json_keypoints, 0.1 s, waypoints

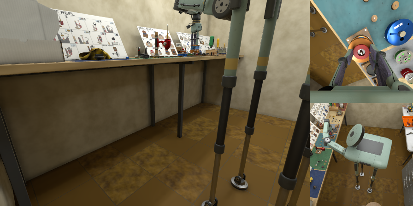R 729 -370 890, 0 0 -100, 95 -32 0, 44. Base. Camera -223 732 802, 78 -55 -30, -58 -81 -2
{"arm": {"points": [729.3, -369.6, 1010.5, 699.1, -359.6, 890.4, 759.9, -380.1, 890.5]}, "base": [0.0, 0.0, 0.000]}

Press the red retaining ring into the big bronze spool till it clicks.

{"arm": {"points": [729.4, -369.8, 1012.5, 692.8, -357.6, 892.4, 766.2, -382.1, 892.5]}, "base": [-0.3, -0.3, 0.000]}
